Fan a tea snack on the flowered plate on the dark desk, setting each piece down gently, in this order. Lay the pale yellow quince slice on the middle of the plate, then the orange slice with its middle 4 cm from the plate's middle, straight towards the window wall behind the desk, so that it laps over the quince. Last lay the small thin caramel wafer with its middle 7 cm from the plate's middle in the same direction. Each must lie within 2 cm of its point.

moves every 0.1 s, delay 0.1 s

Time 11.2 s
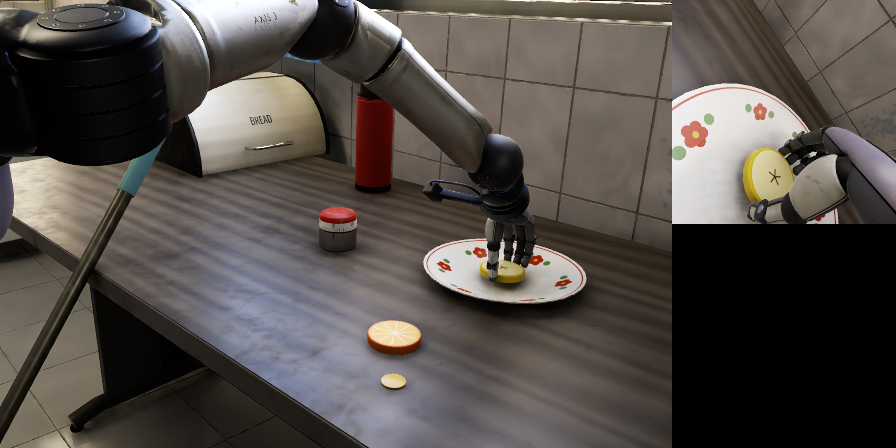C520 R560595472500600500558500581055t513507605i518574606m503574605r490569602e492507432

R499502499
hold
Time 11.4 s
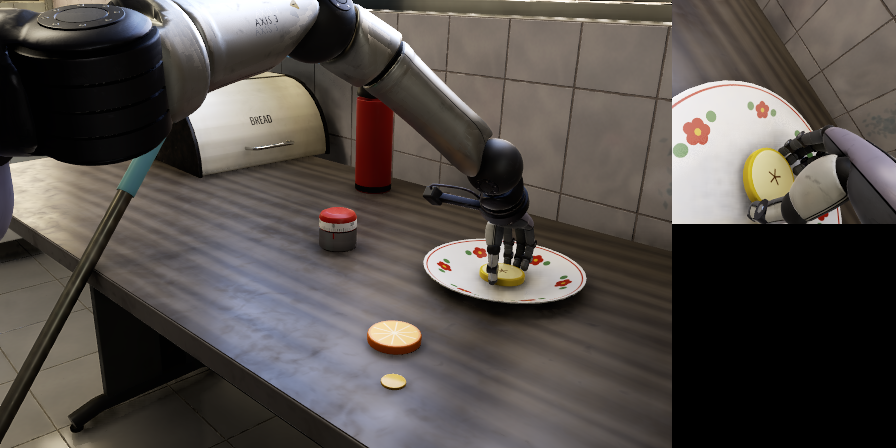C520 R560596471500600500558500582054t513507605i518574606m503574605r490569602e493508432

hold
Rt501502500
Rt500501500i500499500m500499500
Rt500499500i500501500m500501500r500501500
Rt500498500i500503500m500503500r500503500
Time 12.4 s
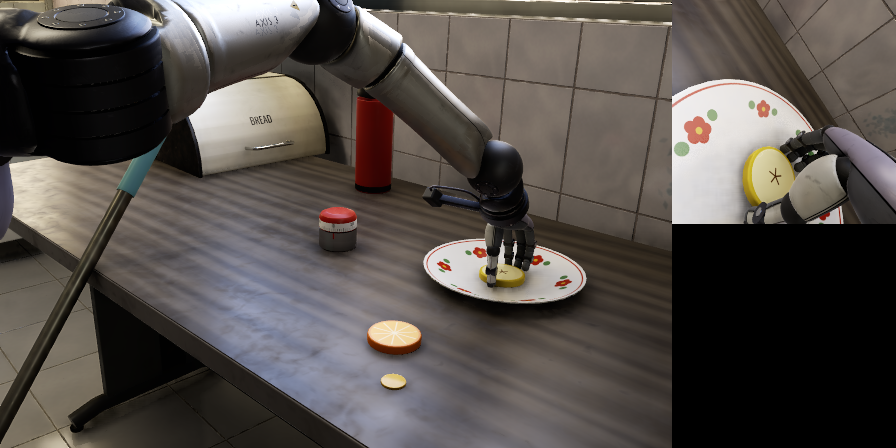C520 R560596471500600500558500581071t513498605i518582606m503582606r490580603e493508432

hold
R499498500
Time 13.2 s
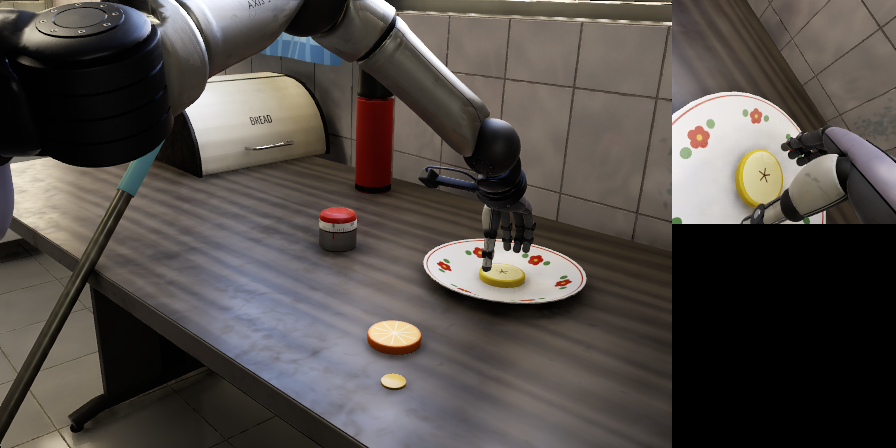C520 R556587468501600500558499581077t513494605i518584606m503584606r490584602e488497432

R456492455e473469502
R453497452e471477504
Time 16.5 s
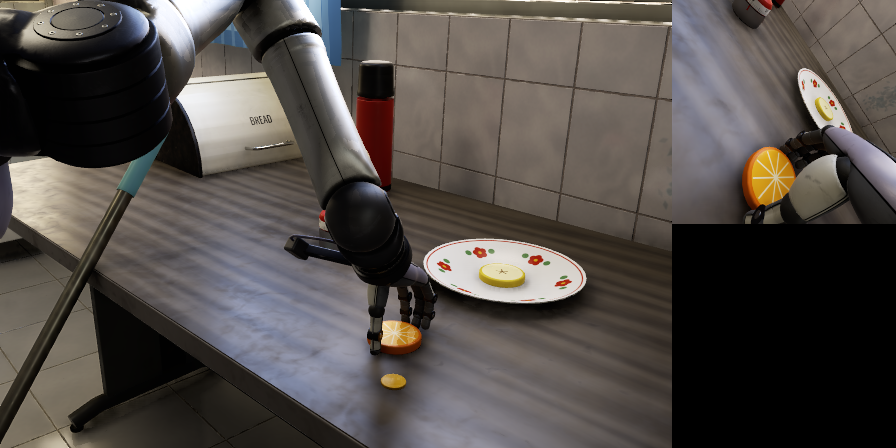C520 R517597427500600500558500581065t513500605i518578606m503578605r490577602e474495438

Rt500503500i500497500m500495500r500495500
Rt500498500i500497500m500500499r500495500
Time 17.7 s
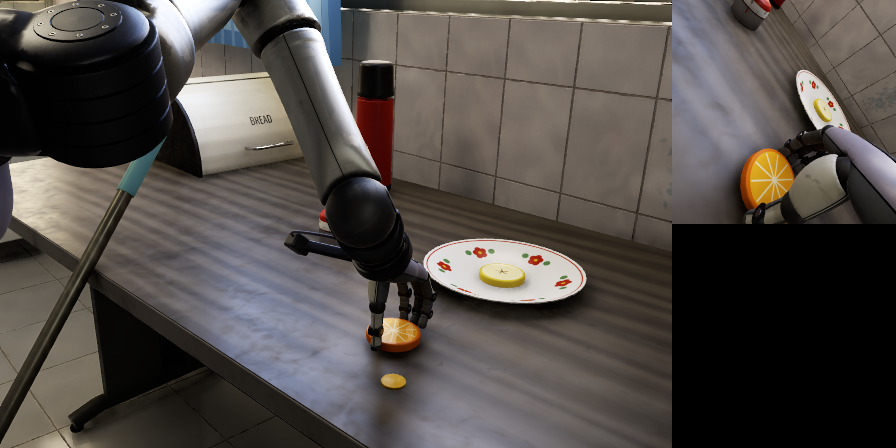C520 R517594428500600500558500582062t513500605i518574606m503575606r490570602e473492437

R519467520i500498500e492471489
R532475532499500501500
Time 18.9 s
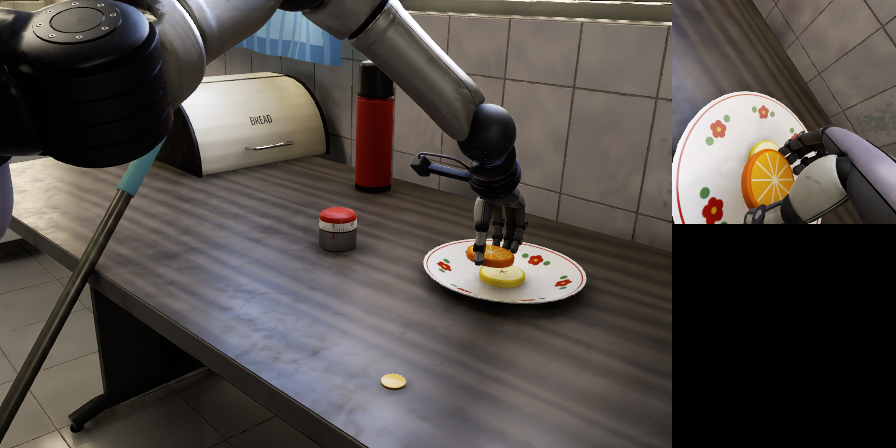C520 R558585468496600496558506581061t512500605i518573605m503574606r490569602e489498432

R534506535500500501500t500504500
R523511524
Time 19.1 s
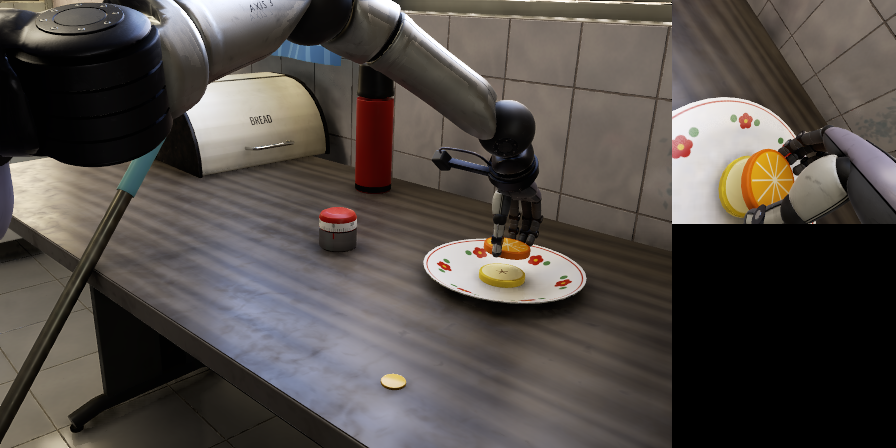C520 R565586475495600496558506581060t512501604i518573605m503574606r490569602e494507431

R512512513
R504508506500500500500i500496500r500499500
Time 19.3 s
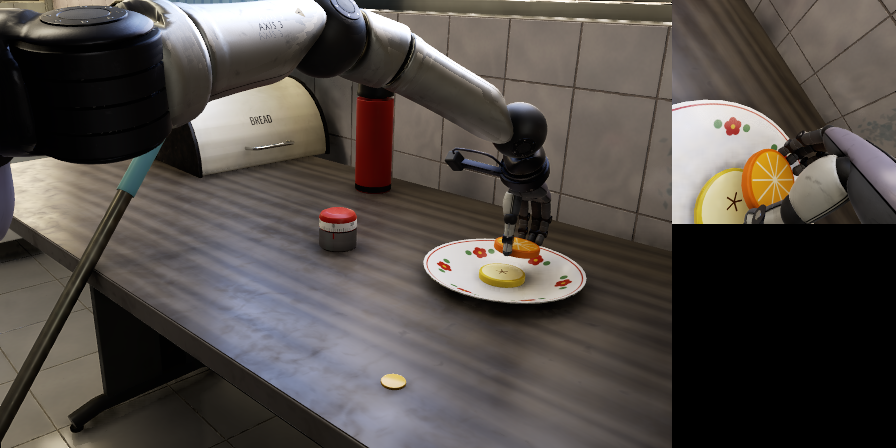C520 R567588478495600495558507581060t512501604i518573605m503574606r490569602e496513430

hold
hold
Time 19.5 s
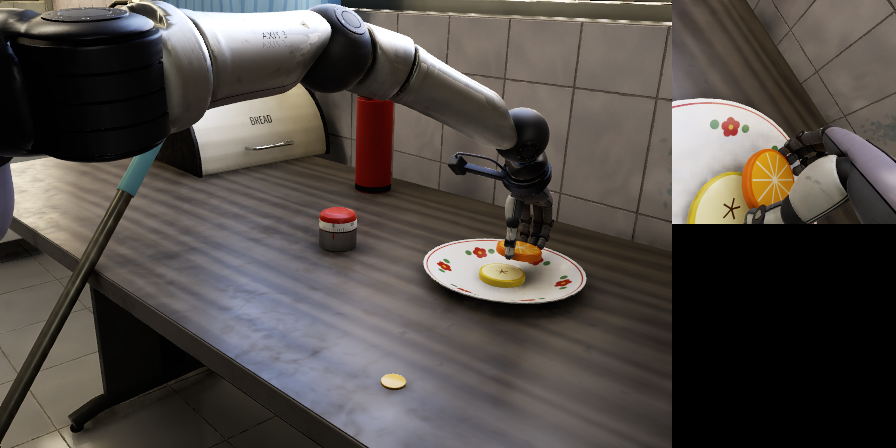C520 R568589478495600495558507581060t512501604i518573605m503574606r490568602e497515430

hold
hold
R500503499
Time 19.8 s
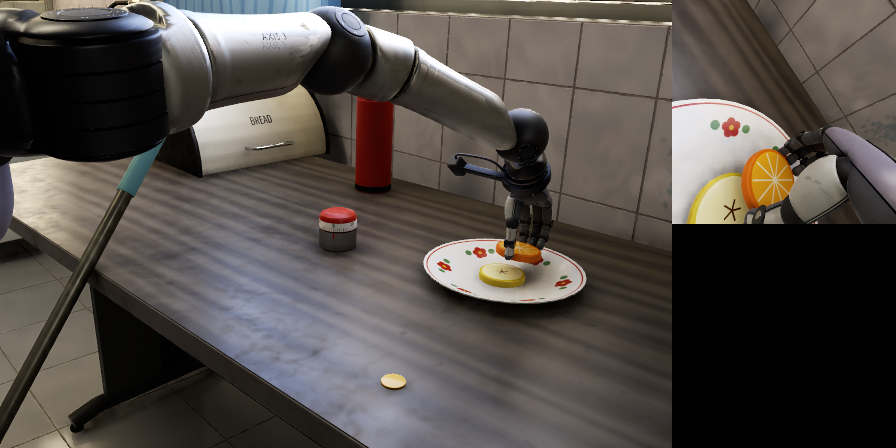C520 R568590478495600495558507581060t512501604i518573605m503574606r490568602e497515430

R500507499
R500510499
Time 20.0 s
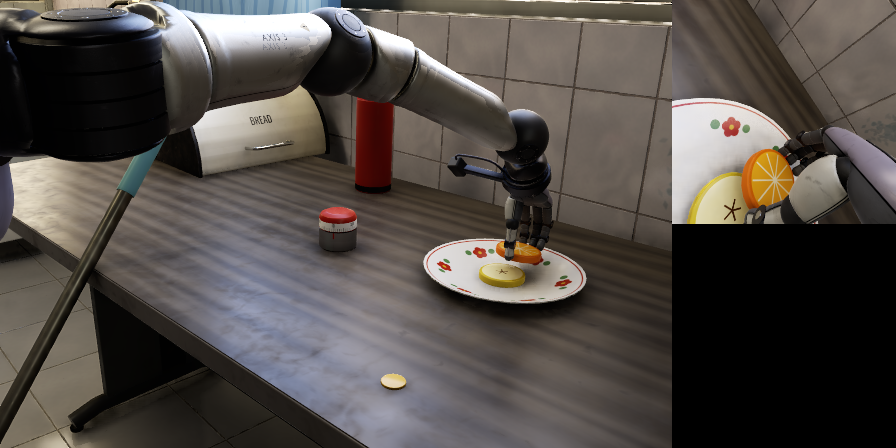C520 R568591478495600495558507581060t512501604i518573605m503574606r490568602e497516430

R499509500
R499507500
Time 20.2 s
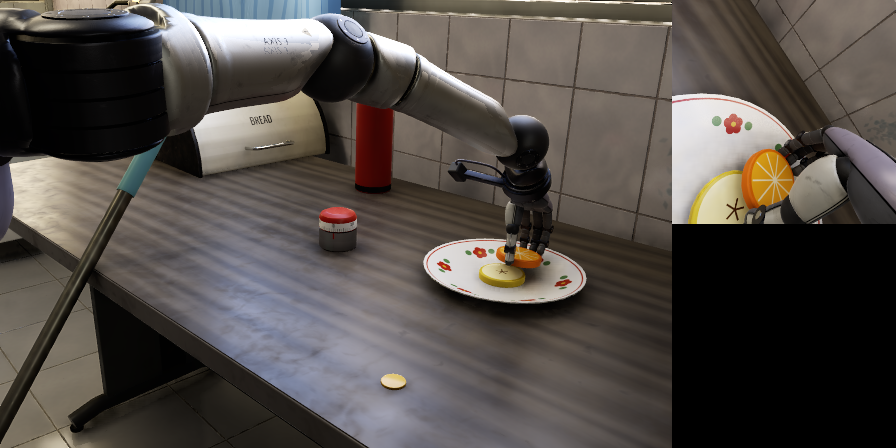C520 R568592478495600495558507581060t512501604i518573605m503574606r490568602e497518429

R499505499
hold
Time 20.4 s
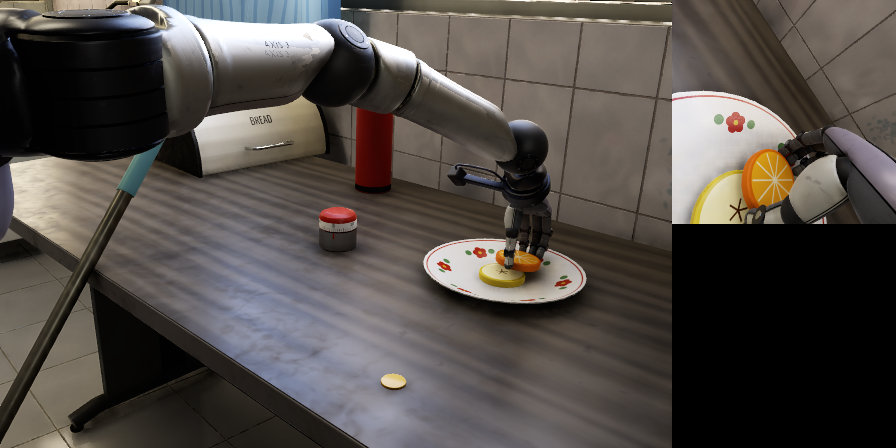C520 R568594478495600495558507581060t512501604i518573605m503574606r490568602e498519429

hold
hold
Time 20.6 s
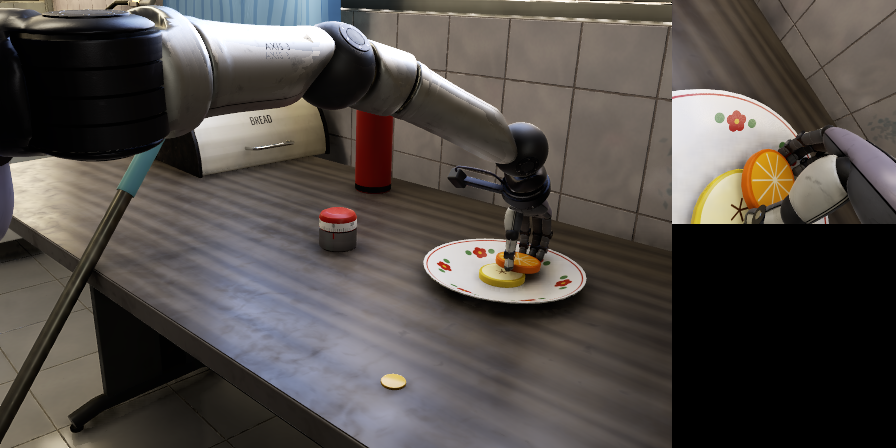C520 R568594478495600495558507581060t512501604i518573605m503574606r490568602e498519429

Rt501503501i499498500
Rt500501500i500499500
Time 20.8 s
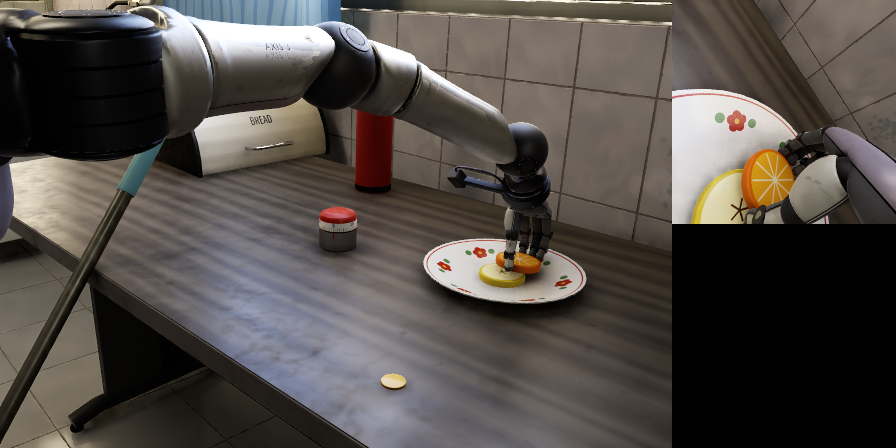C520 R568594478495600495558507581060t512501604i518573605m503574606r490568602e498519429

Rt500499500i500501500m500501500r500501500
Rt500498500i500502500m500503500r500503500
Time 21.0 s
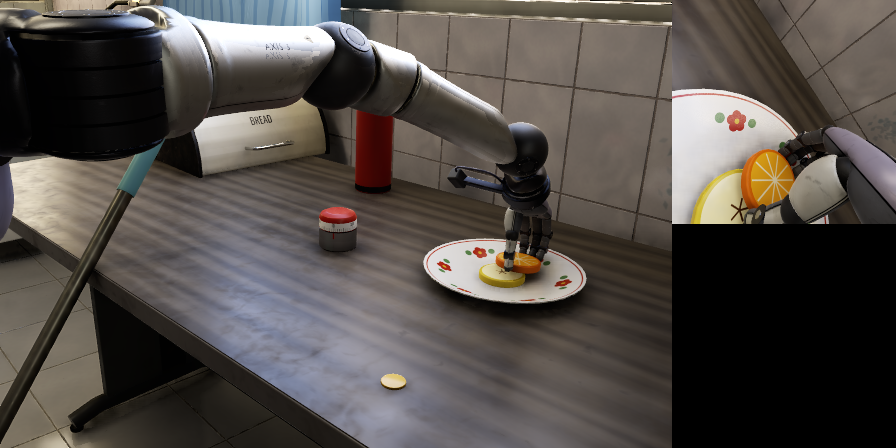C520 R568594478495600495558507581061t513500604i518573605m503574606r490568602e498519429

Rt500497500i500504500m500504500r500504500
Rt500496500i500505500m500505500r500505500
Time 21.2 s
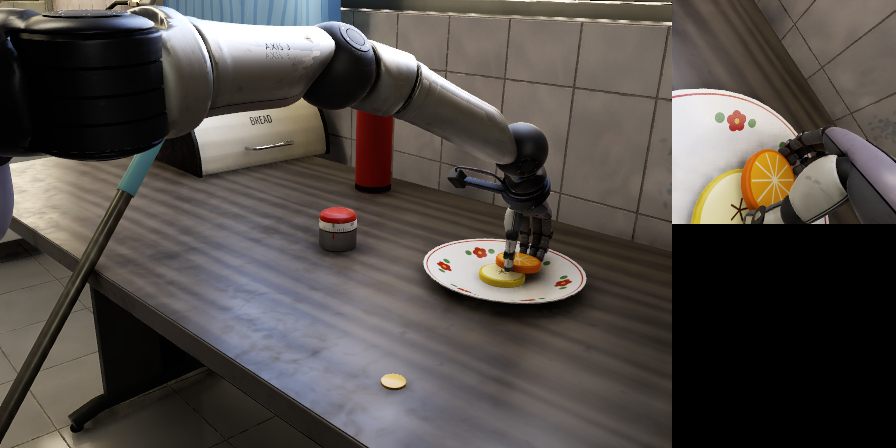C520 R568594478495600495558507581065t512498604i518575605m503576606r490570602e498519429

Rt500498500i500507500m500506500r500512500
Ri500505500
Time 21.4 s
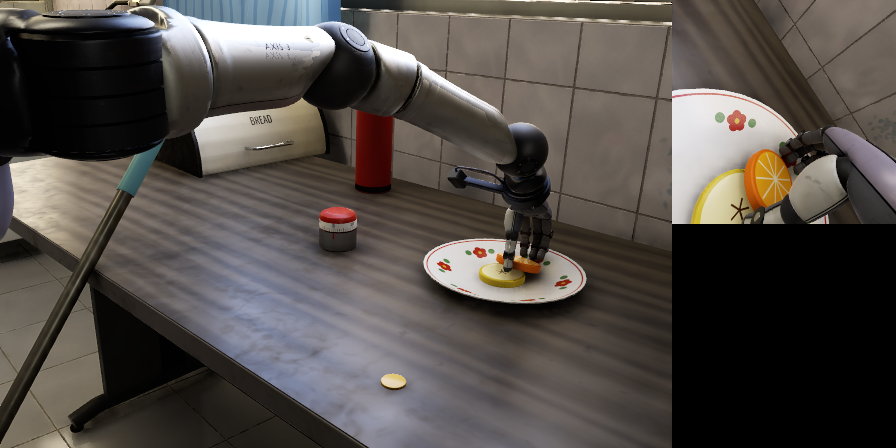C520 R568594478495600495558507581071t512496604i518579605m503579606r490575603e498519429

R499497500t500501500
R499491500
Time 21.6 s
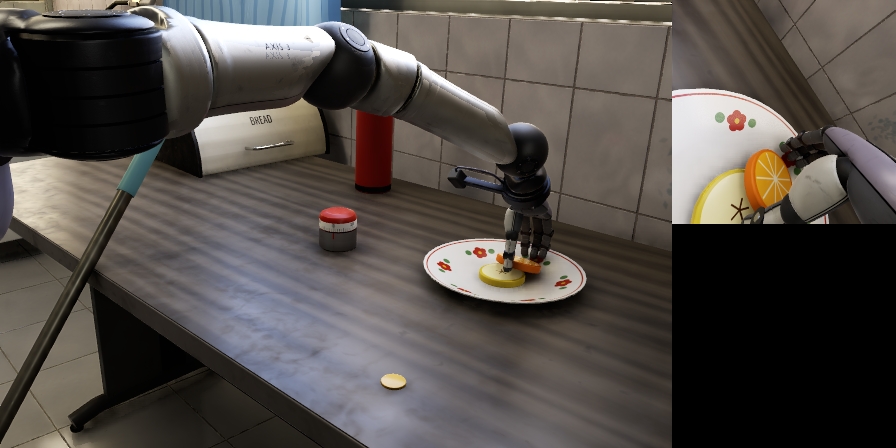C520 R568594478495600495558507581073t512496604i518582605m503582606r490582602e498519429

R498483499501500499500
R495475495502500497500
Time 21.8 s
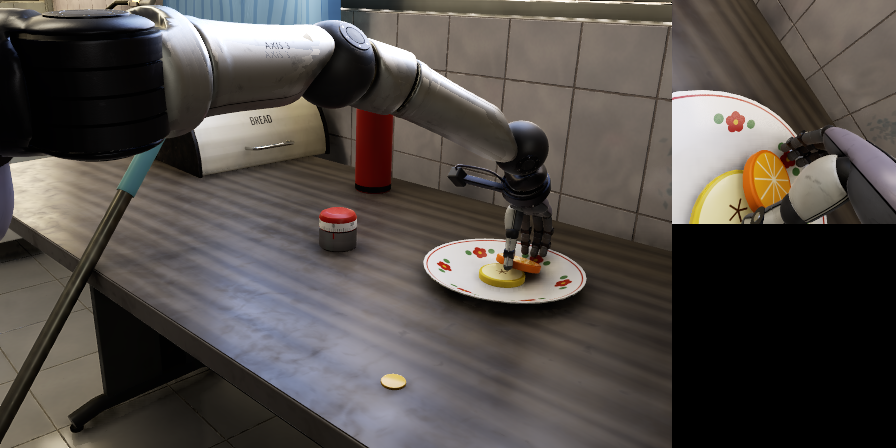C520 R568592478495600495558506581072t512497604i518582605m503582606r490582602e497517429

R492471490503500496500
R489476485504500496500
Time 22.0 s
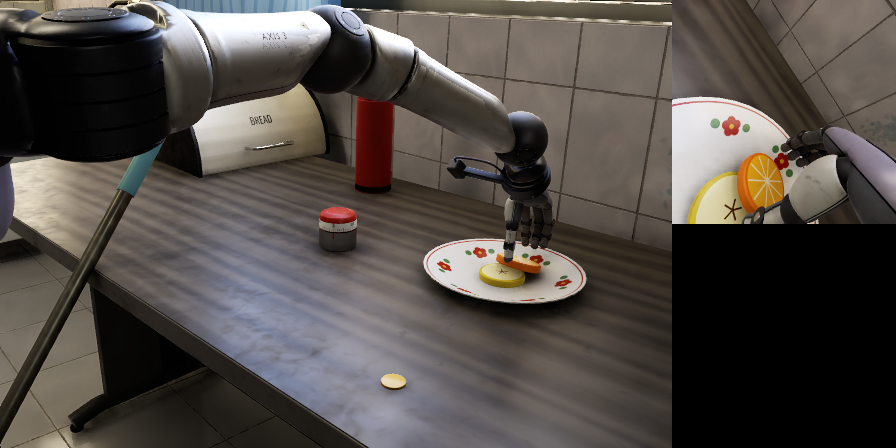C520 R567588477497600497558504581072t512497604i518582605m503582606r490582602e495511431

R488485483503500497500
R490493487
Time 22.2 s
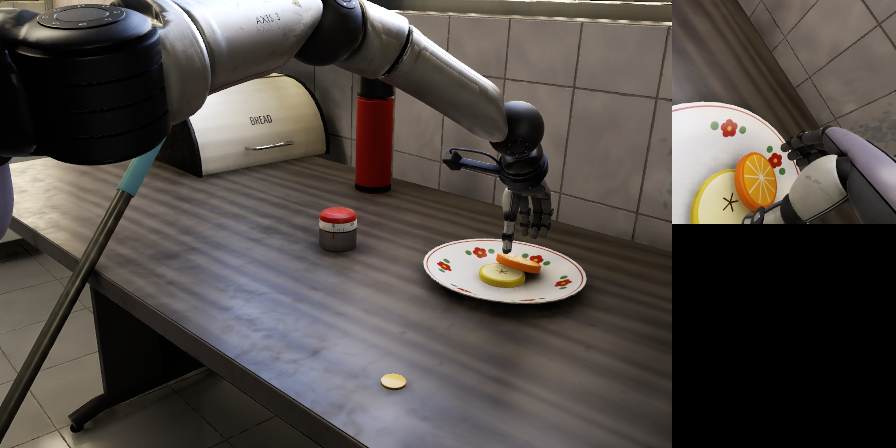C520 R566585475499600500558501581072t512497604i518582605m503582606r490582602e494505431

hold
hold
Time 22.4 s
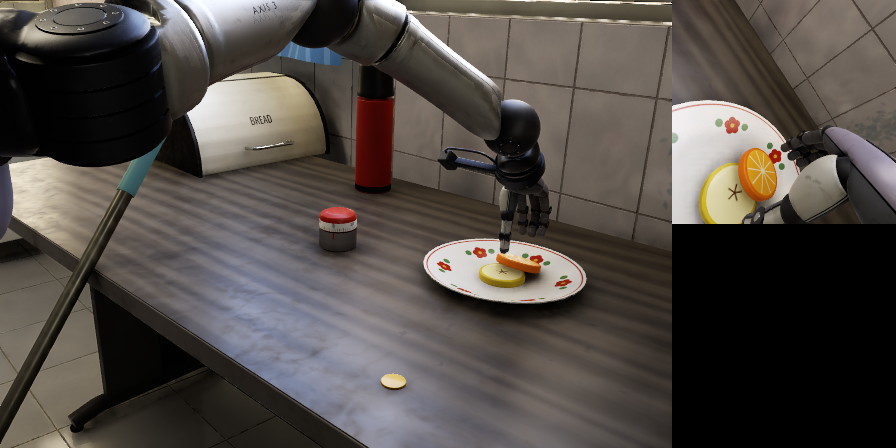C520 R564584473500600500558500581072t512497604i518582605m503582606r490582602e493503431

hold
hold
hold
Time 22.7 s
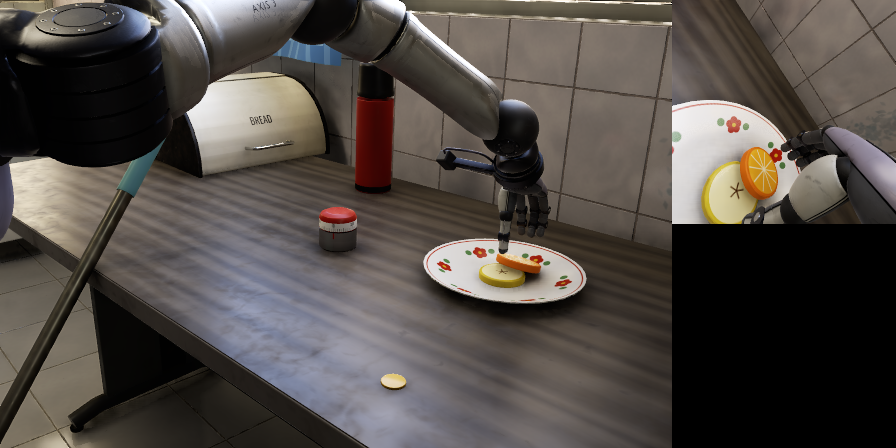C520 R564584473500600500558500581072t512497604i518582605m503582606r490582602e493502431

Rt500499500i499501500m500495499r500499500
Rt500497500i497503500m500476493r500484498
Rt500494499i496505499m501463478r501460484
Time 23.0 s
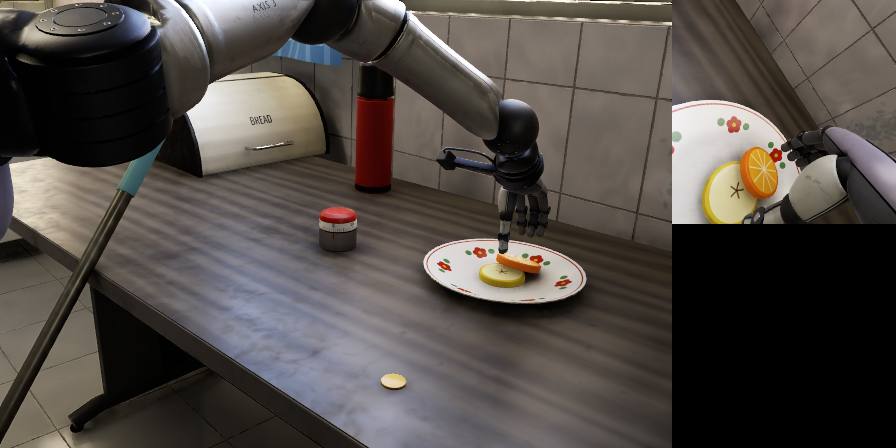C520 R564584473500600500558500581070t512496604i517584605m503573604r490577602e493502431

Rt500494499i496505499m502464462r502456463
Rr501472459
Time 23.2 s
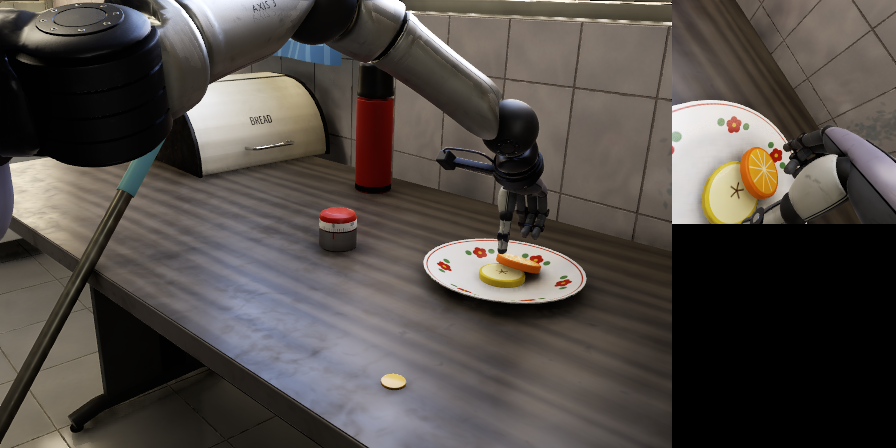C520 R564584473500600500558500581061t512491604i514587605m504544583r490542585e493502431

Rm500493484r501491471
Rm500498494
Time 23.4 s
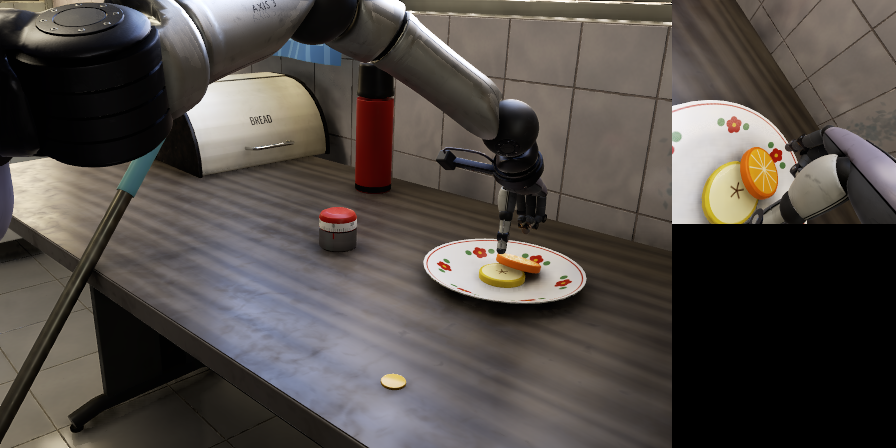C520 R564584473500600500558500581060t512490603i513587605m505537567r491534560e493502431

Rm500500495r500500496
R498499498t500504501i499496501
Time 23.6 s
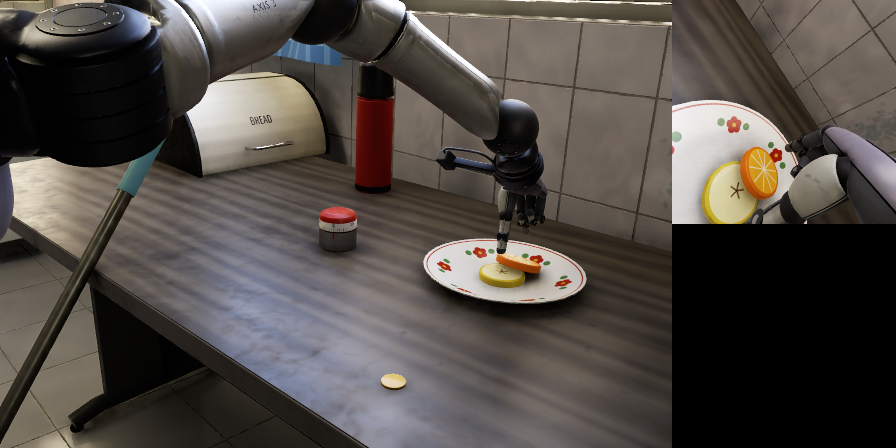C520 R564584473500600500558500581060t512490603i513587605m505537564r491534556e493502431

R494500492t501509500i500490496
R488501484t500512495i500488491
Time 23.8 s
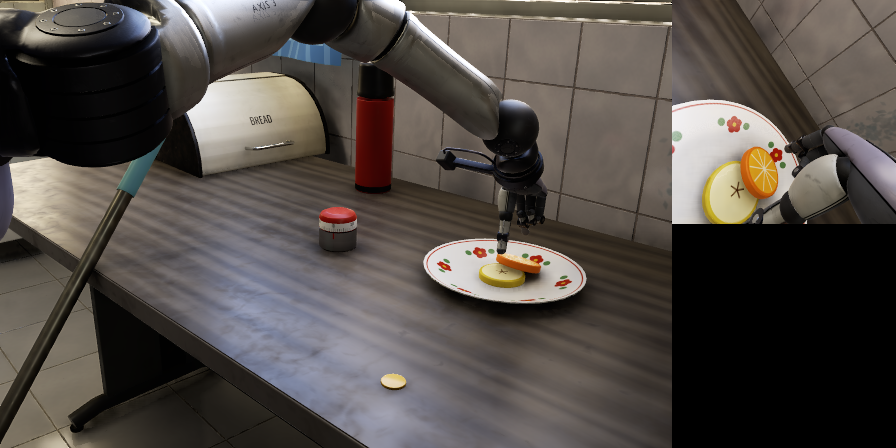C520 R564584473500600500558500582052t513494604i512581606m505537562r491534556e493502431

R479502473500499500500t500513488i500490487
R472503462500497500500t500511487i501491489
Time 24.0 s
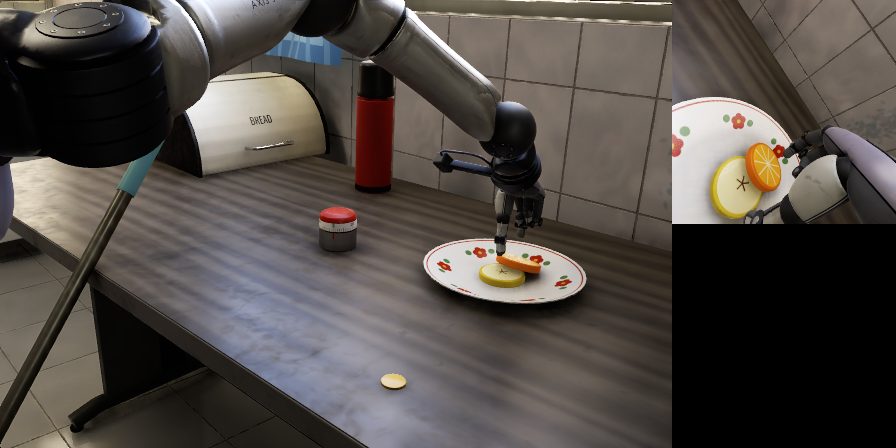C520 R561585469500600500558500582038t513504599i513572597m505537562r491534556e492498431

R465504452500496500500t500510491i500497494
R461504446500495500500t500504496i500497498
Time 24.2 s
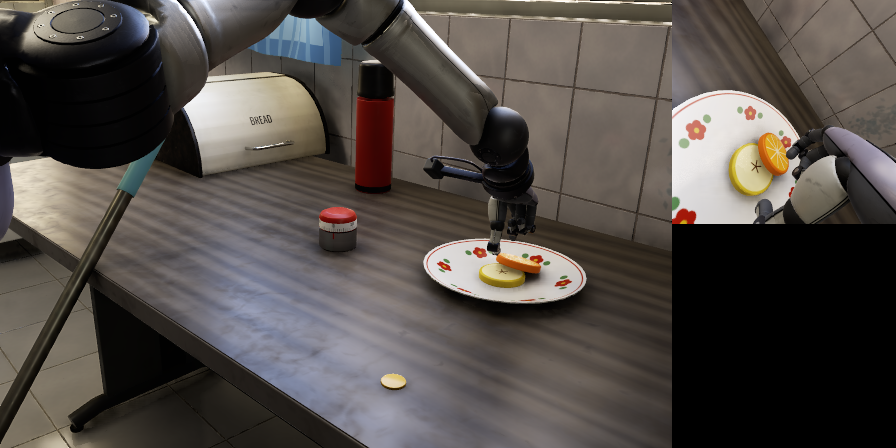C520 R556585462500600500556500583030t513510592i513568592m505537562r491534556e491493429

R459505444500495500500t500503499i500497500
R459505443500494500500t500503500i500497500r500500499
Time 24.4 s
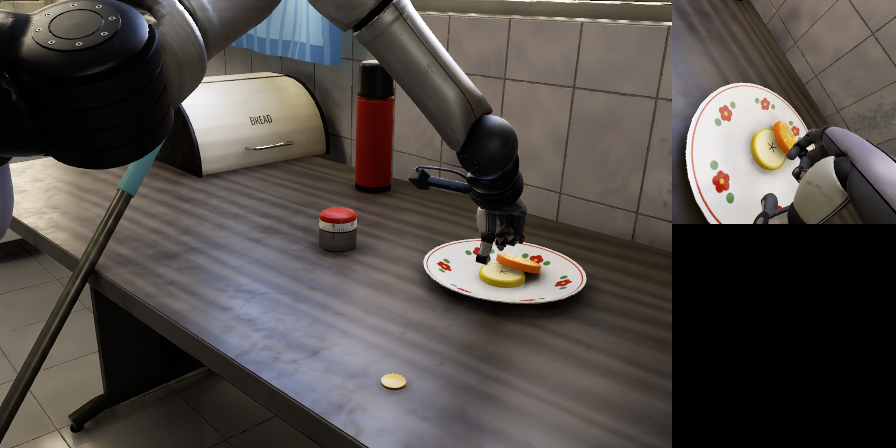C520 R550586453500600500554500584027t513512591i513567591m505537562r491534556e489489428

R459505443499494500500t500510498i501491497m500499498r500500498
R459505442499495500500t500503499i500497499m500499500r500500499
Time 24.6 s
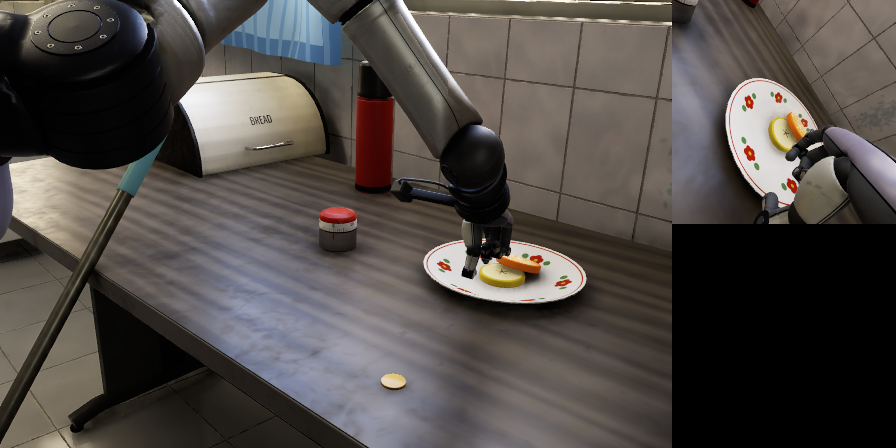C520 R543587444500600500551500586022t513515590i514563591m505537562r491534555e488486428

R458505442499495500500t501498500i500502501
R458505442500495500500t500496501i499504502m500500501r500500501
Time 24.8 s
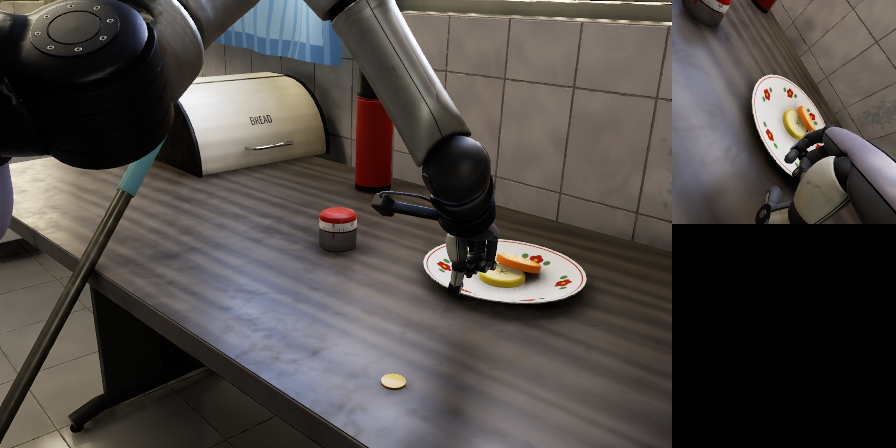C520 R537588435500600500549500587020t513516590i514562591m505536562r491534555e487485428

R458505443500495500500
R459505444500495500500
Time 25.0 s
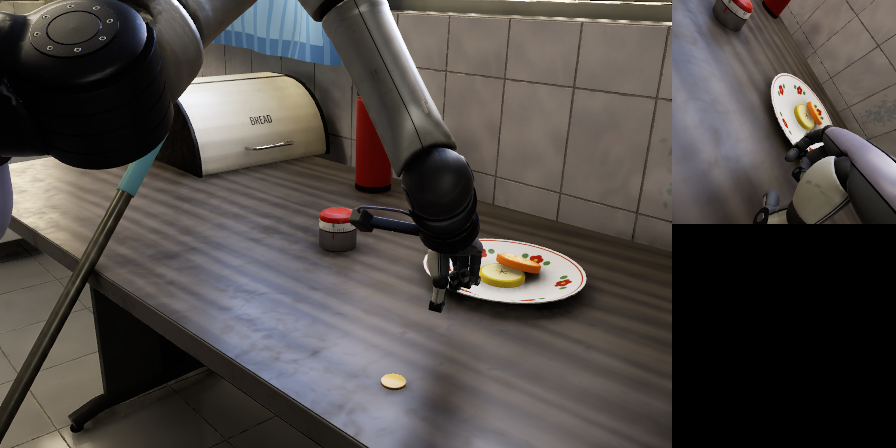C520 R530589425500600500546500589023t513514590i513564592m505536562r491534555e487485427

R461505447500495500500
R465504451500495500500
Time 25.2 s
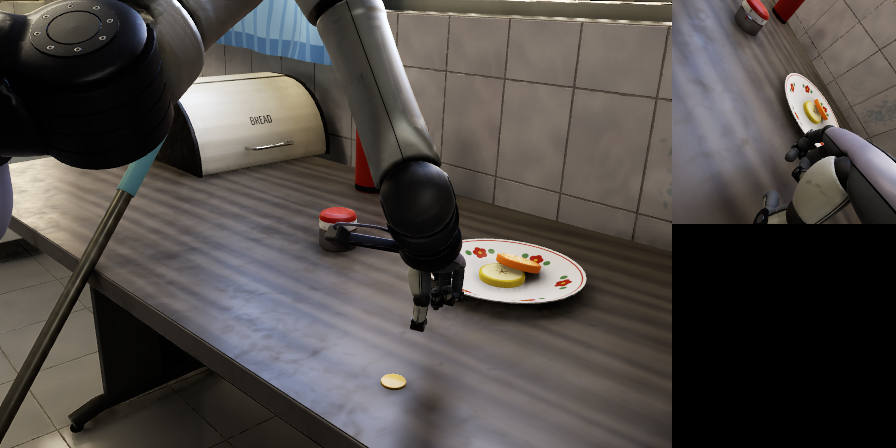C520 R524590416501600500544499590023t513514590i513565592m505536562r491534555e489486427

R471503461
R478502471499497500500
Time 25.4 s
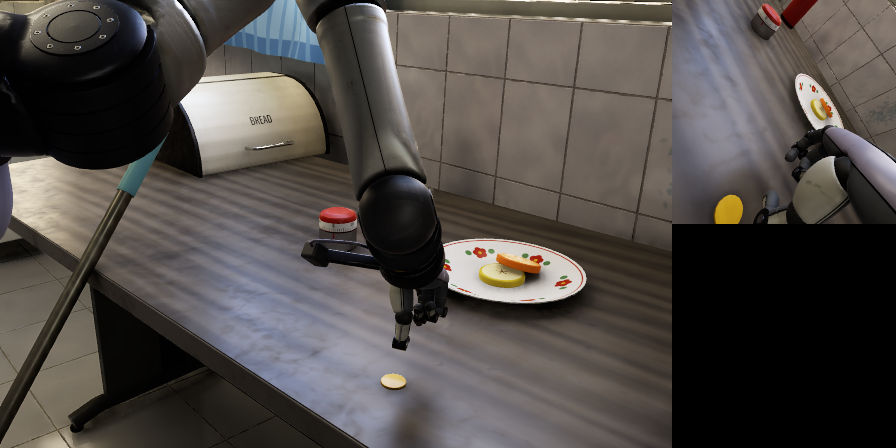C520 R518591409501600501541499591024t513514590i513565592m505536562r491534555e492488426

R486501483
hold
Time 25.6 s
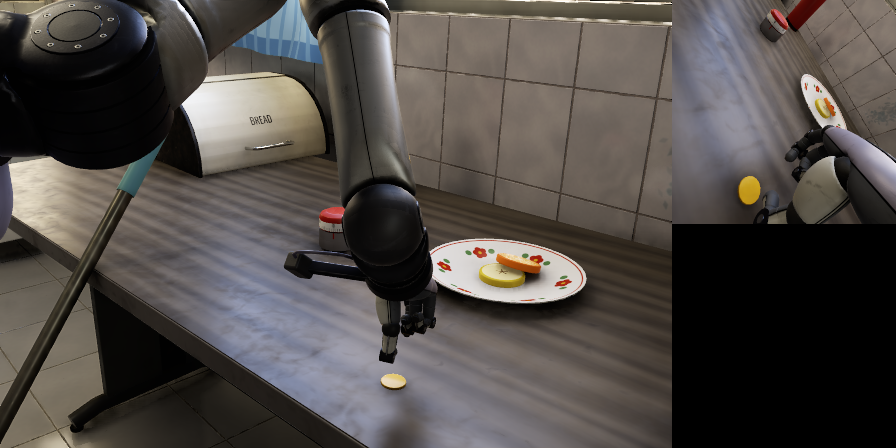C520 R516591405501600500540500592024t513514590i513565592m505536562r491534555e494489425

hold
hold
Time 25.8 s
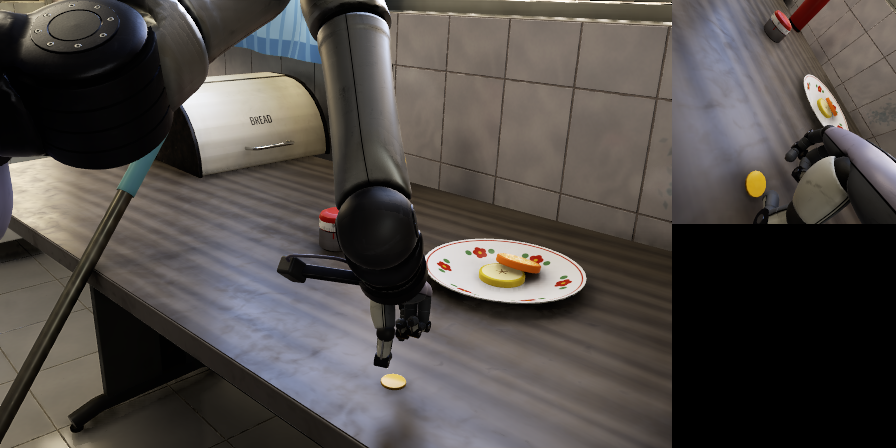C520 R515591405501600500540500592024t513514590i513565592m505536562r491534555e494490425

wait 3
R500500500
hold
hold
R499500500
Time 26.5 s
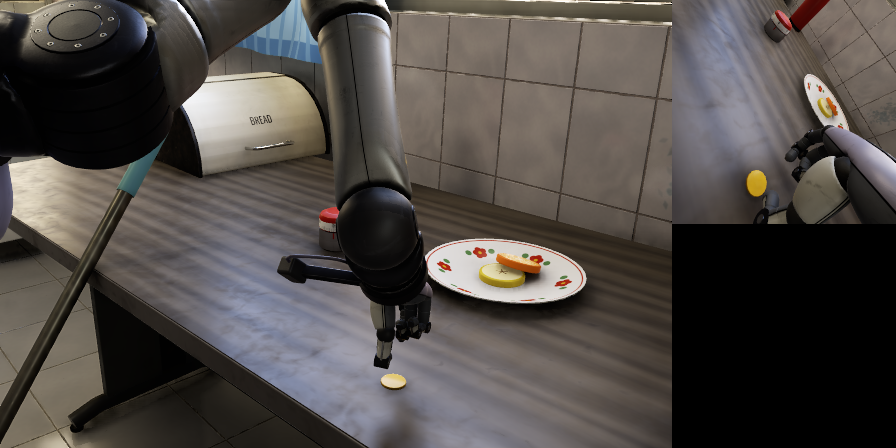C520 R515591405501600500540500592024t513514590i513565592m505536562r491534555e494490425

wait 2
R499506500
R500513500
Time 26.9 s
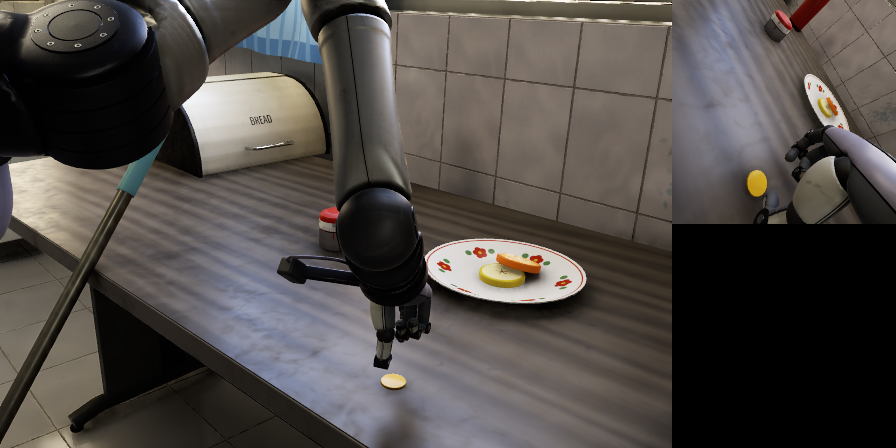C520 R515592405501600500540500592024t513514590i513565592m505536562r491534555e494490425

R500520500
R500524500
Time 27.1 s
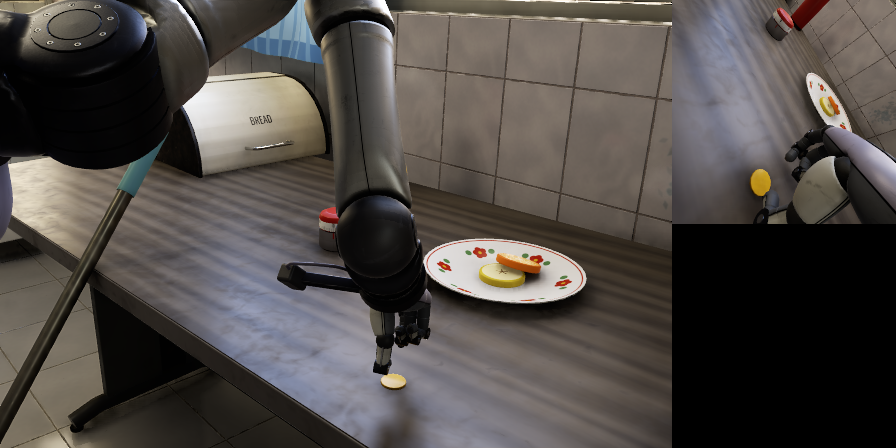C520 R515595405501600500540500592024t513514590i513565592m505536562r491534555e496492425

R500521500
R500516500
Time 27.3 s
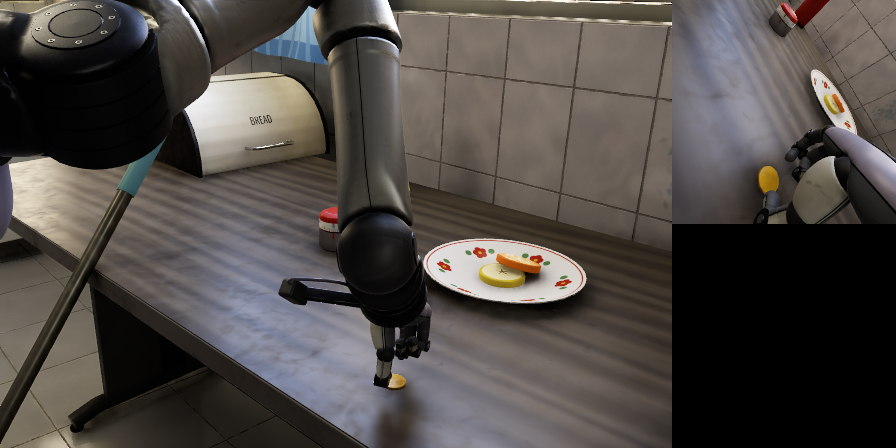C520 R515599405501600500540500592024t513514590i513565592m505536562r491534555e499495424

R500509500
hold
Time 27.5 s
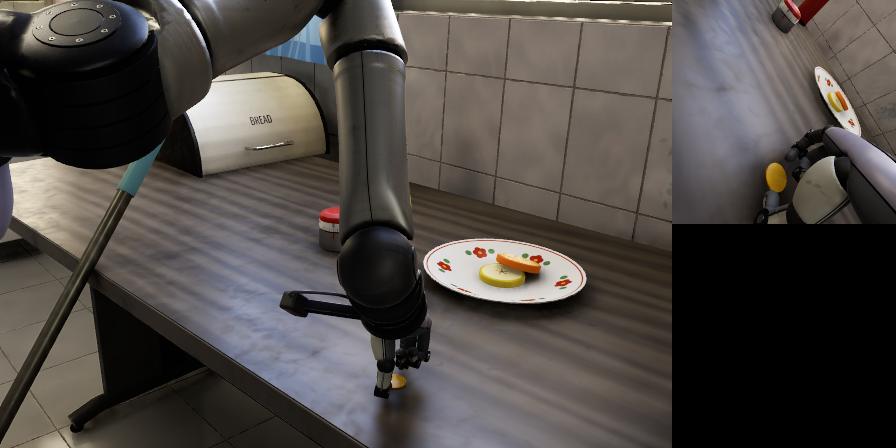C520 R516601405501600500540500592024t513514590i513565592m505536562r491534555e500497423

hold
hold
